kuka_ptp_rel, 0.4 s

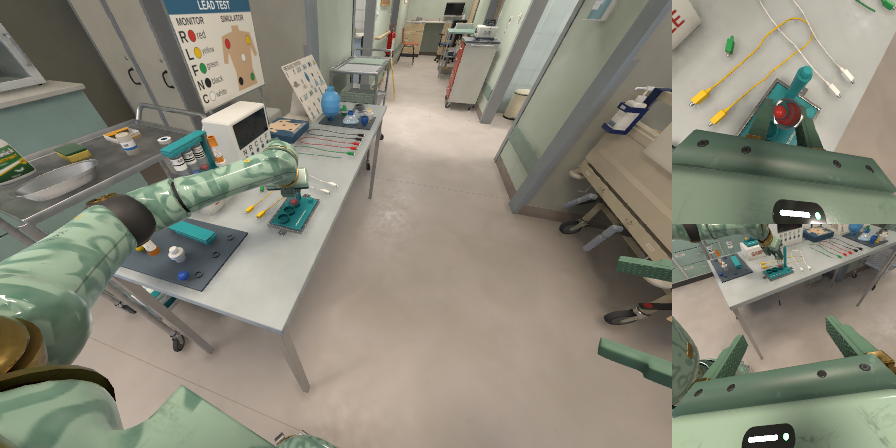R joints 25 45 18 136 -111 100 -60, 416 -215 257, 36 82 -45, 93 -32 17, 110. L joints 72 51 -62 93 63 -94 -84, 655 382 88, 56 32 -77, 48 -88 -1, 31. Torso joints 235. Base. Camera 187 33 492, 66 28 -70, 39 -92 0

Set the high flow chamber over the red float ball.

L: PTP_REL {A1 1.56, A2 -1.75, A3 0.51, A4 -5.15, A5 5.14, A6 -0.82, A7 -3.86}
L: GRIP(0.5)
